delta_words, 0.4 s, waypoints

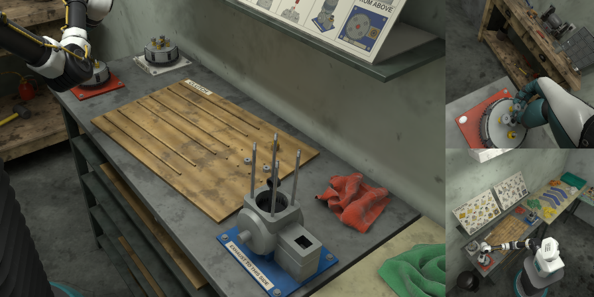R -457 659 1335, 0 100 0, -87 0 49, 9, tips 14 35 124, 24 59 125, 6 59 125, -10 41 63, -21 39 57. Base. Camera 759, 0 61 79, 100 0 0

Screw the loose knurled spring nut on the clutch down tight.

R left 2 up 1 cw 51 close 9t503517494i498491497m500492497r500500496l501501497 B500500500
